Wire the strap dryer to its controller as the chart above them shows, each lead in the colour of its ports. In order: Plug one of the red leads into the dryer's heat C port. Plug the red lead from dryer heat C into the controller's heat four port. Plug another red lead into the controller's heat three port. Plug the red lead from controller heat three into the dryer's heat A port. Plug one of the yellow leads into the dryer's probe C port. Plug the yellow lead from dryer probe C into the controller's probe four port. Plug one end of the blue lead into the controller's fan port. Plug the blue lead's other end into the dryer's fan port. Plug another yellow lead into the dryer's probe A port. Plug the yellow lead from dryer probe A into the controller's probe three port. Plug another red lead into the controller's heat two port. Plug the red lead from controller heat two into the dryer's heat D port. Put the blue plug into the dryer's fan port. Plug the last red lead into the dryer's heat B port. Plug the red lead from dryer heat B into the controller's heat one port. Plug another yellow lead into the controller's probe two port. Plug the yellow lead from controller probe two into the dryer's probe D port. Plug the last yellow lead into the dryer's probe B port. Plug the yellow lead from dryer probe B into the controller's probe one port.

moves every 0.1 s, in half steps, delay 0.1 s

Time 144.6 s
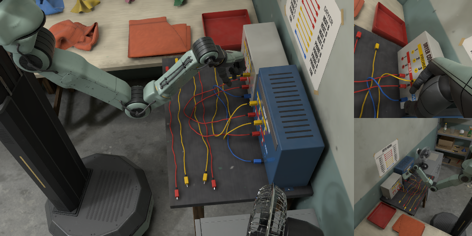C553 R532764499516598486559501580008t520537648i521576650m508552589r487548580e444763474

R483514548517524522500
R482516545518526520500
R482516545519526519500
R484518546522524518500
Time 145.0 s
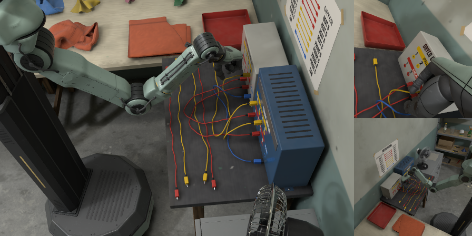C553 R528767509500600497572502569008t520537648i521576650m508552589r487548580e443763477

R484518546522524518500
R485520545523524516500
R487520541524524514500
R486520538524526514500
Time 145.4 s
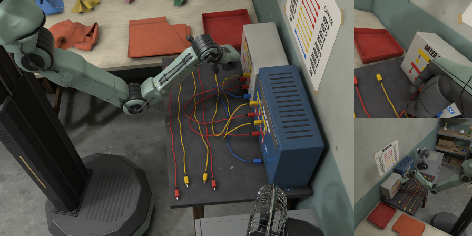C553 R523772521487598518585502553008t520537648i521576650m508552589r487548580e439767479

R488520539523526512500
R489522538524524510500
R489524533526524511500
R491526530527526509500
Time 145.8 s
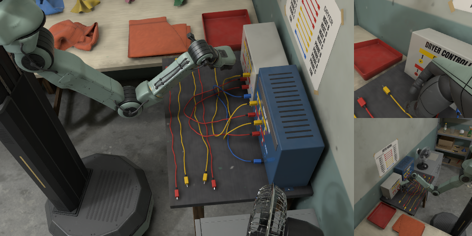C553 R521777530483591538594502535008t520537648i521576650m508552589r487548580e432772479

R492526528526526507500
R493528524526524507500
R495530520527524505500
R497532517527526505500
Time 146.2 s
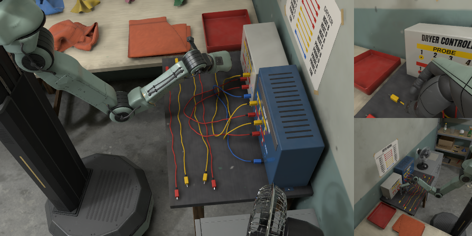C553 R519783537488580559598502517008t520537648i521576650m508552589r487548580e422778478

R498534515527526502500
R499532509523522500500
R501528503518516501500
R503524502509508501500
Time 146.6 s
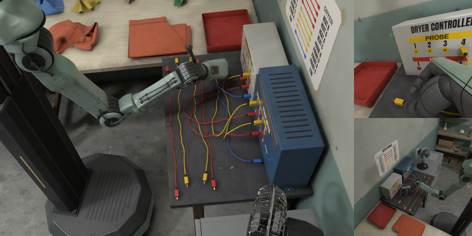C553 R520789540497568573600503501008t520537648i521576650m508552589r487548580e413782476

R503522502
R502514501
hold
hold
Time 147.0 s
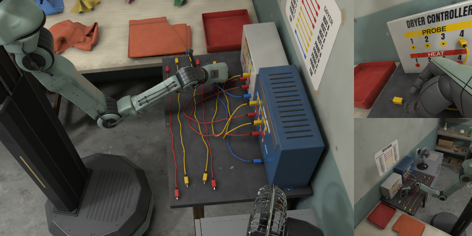C553 R520792540498567574600503501008t520537648i521576650m508552589r487548580e412782476

R502502513
R501504529
R501510540503500499500
R500518542
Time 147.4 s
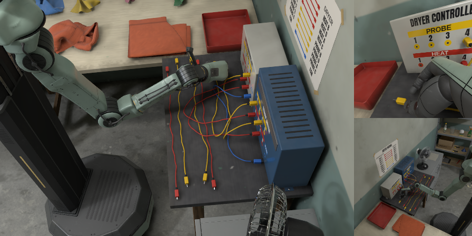C553 R521793546498567574600503501008t520537648i521576650m508552589r487548580e412782478

R499520532
R499520518500498500500
R500518507
R501514503
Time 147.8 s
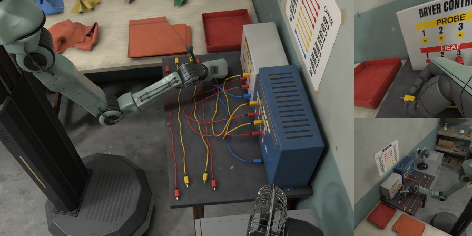C553 R521797550497567575600503502008t520537648i521575650m508552589r487548580e412782479

hold
hold
Rt499502500i500497500
R499508502t499504500i500495500
hold
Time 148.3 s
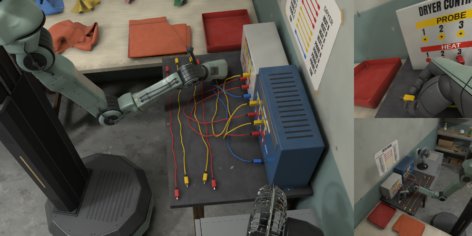C553 R521797550498566575600502501006t520538649i521573650m508552589r487548580e412782479

Rt499504500i501494500
Rt499504500i501494500
Rt499500500i500498500
Rt499507498i501493497m500500499r500500499
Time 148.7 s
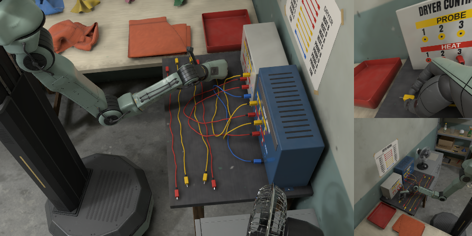C553 R521797550497566575600502502002t521540649i522570651m508552589r487548580e412782479

Rt500513496i502487495m500500496r500500496
Rt500519494i503483493
Rt500518494m500500496r500500496
R500506500i503483494m500500496r500500497
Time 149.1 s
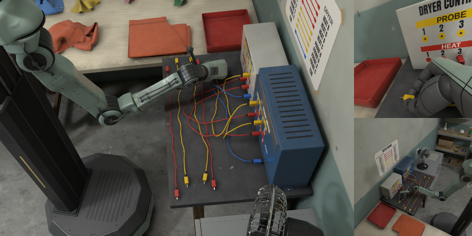C553 R521798551497566575600502502000t521541649i522568650m508552585r487548576e412782479

Rm500500496r500500497
Rm500500496r500501497
Rm500500496r500501497
R500498500500502500500
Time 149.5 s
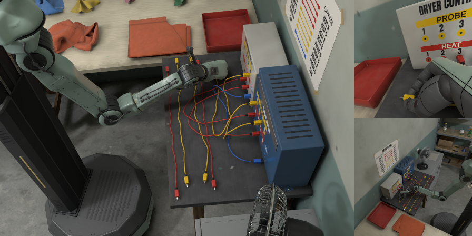C553 R520798551497566575600503502000t522541649i522568650m508552580r487549572e412782479

R501488498m500500497r500501497
R504476498498510499500t500515496i502485495m500501497r500501497
R503470495498520499500t501509498i501491497
R503472490500528500500t501508498m500501498r500501498
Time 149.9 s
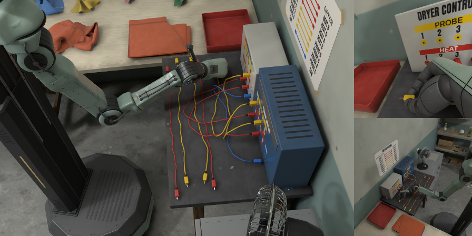C553 R521794550502567574600502496000t520541649i522569650m508553577r487550569e412782479

R509472485501534498500t501510497i501489496m500501499
R513474482501538498500t502513496i502488496
R515478479500538500500t502514495i502486495r500501500
R514482476498538499500t502516494i502484494
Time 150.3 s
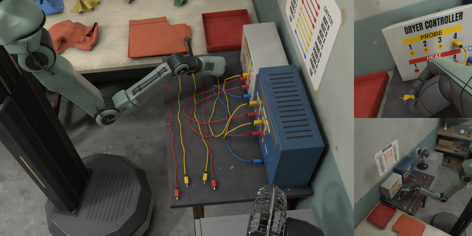C553 R525788546524566571594502466001t520541649i522569650m508554575r487551567e407783481

R515482474498538499500t503517494i503482493
R515484472500538500500
R516482470500536500500
R514480469498536499500
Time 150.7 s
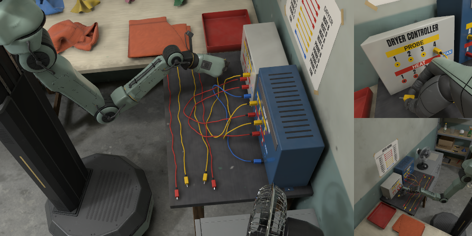C553 R529784539543566561581502441001t520541648i522568650m508554575r486552567e407783484

R512478468498538499500
R510478468499538502500
R509478470499538502500
R510478471497538501500
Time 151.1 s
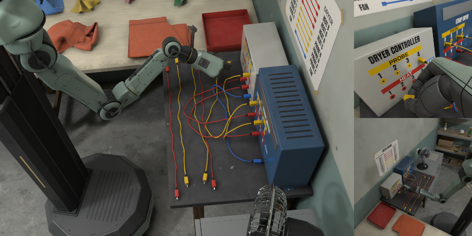C553 R532779531559566546561502420001t521541648i522568650m508554575r486552567e410781488

R509476473498538499500
R508476475498538499500
R509478477499538502500
R511480481499538502500
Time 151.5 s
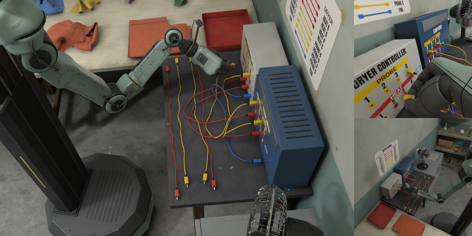C553 R534773524570566527535501406001t521541648i522568650m508554575r486552567e416777494

R514484485499538502500
R515488490499534502500
R515494495499528502500
R515498498499520502500t503515496i502486495
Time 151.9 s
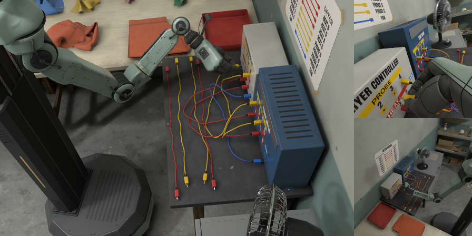C553 R538771521574566508510501401001t521541648i522568650m508554575r486552567e424770502

R517502499t502513496i501487495
R514504499t502508498i500493498
R507502500
Rt502508498
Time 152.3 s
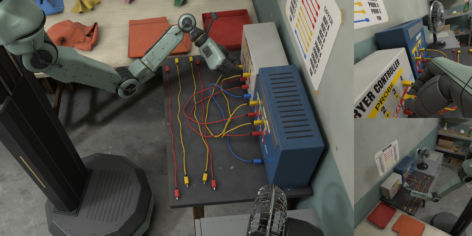C553 R541771521574567505507501400002t521541648i521570651m508554575r486552567e427768503

hold
hold
hold
R501500498500502500500
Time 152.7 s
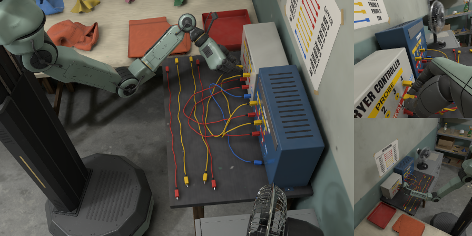C553 R540771521574567505507501400002t522541648i521570651m508554575r486552567e427768503

R505500499499504502500t501511497i502488496m500500501
R511500502499506502500t501512496i502486495
R511500502t501513496
R509500501
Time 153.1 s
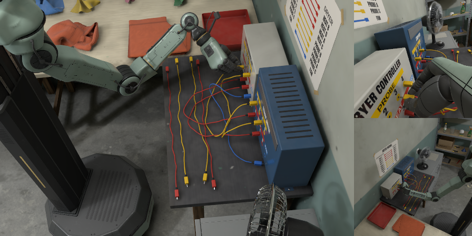C553 R542771521574567503503500400001t521541648i521569650m508554576r486552567e429766505

R507500500m500500499
R506500501
R508500502
R509500501t502514496i503485495
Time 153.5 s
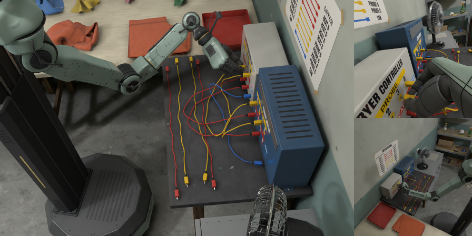C553 R543771521574567503503500400001t521541648i521569650m509554575r486552567e430765505

Rt502517494i503482493
R506500501t503520493i504479492
Rt503523492i504476490
Rt504525491i505474489
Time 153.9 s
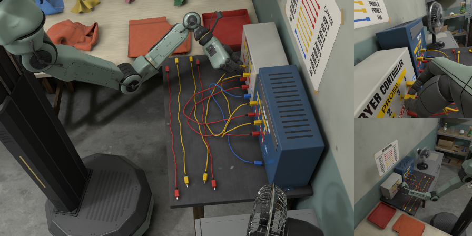C553 R544771521574567503503500400000t521542648i522569650m509554575r486552567e431765505

Rt504528489i505471487
hold
R503502502501500498500
R507504504501500494500
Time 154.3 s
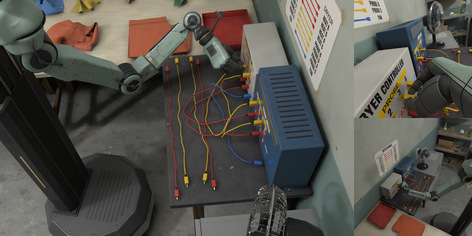C553 R544772521574567502503500400000t521543648i523569650m509554575r486552567e431765505

R510504506500500493500
R513502506500498496500
hold
hold
